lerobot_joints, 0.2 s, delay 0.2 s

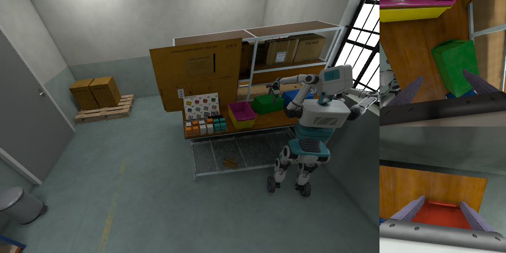R joints 106 50 -123 74 109 -74 94, 535 -376 925, -1 5 -100, -97 -25 0, 116. L joints 169 -21 144 121 45 52 46, 407 340 1139, 34 0 -94, 92 23 33, 128. Torso joints 387. Base. Camera -1367 818 2202, 74 21 -64, 19 -98 -9
{"right_j1.pos": 106.3, "right_j2.pos": 49.8, "right_j3.pos": -122.6, "right_j4.pos": 74.4, "right_j5.pos": 109.1, "right_j6.pos": -73.5, "right_j7.pos": 93.7, "right_grip.pos": 90, "left_j1.pos": 168.7, "left_j2.pos": -20.7, "left_j3.pos": 143.6, "left_j4.pos": 121.4, "left_j5.pos": 44.5, "left_j6.pos": 51.5, "left_j7.pos": 46.3, "left_grip.pos": 100, "t1.pos": 387.4, "forward.pos": 0.0, "left.pos": 0.0, "turn_left.pos": 0.0}

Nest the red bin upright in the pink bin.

{"right_j1.pos": 104.8, "right_j2.pos": 49.6, "right_j3.pos": -122.5, "right_j4.pos": 74.1, "right_j5.pos": 108.7, "right_j6.pos": -72.2, "right_j7.pos": 93.7, "right_grip.pos": 84, "left_j1.pos": 168.7, "left_j2.pos": -20.8, "left_j3.pos": 143.6, "left_j4.pos": 121.4, "left_j5.pos": 44.5, "left_j6.pos": 51.5, "left_j7.pos": 46.3, "left_grip.pos": 100, "t1.pos": 387.4, "forward.pos": -0.1, "left.pos": 0.0, "turn_left.pos": 0.0}
